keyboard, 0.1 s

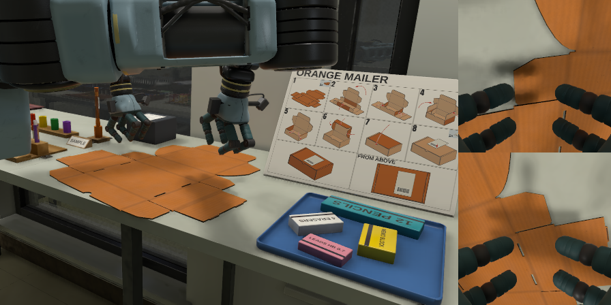R -4 227 795, -15 98 15, 53 20 -82, 33, tips 19 -25 109, 19 25 109, -19 25 109, -19 -25 109. L -258 279 1019, 20 97 -16, 76 -26 -59, 33, tips 19 24 109, 19 -25 109, -19 -25 109, -19 25 109. Base. Camera 1174, 1 27 96, 100 -5 0

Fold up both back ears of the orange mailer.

R> d2 f13 w5 i1 q4 L> x1
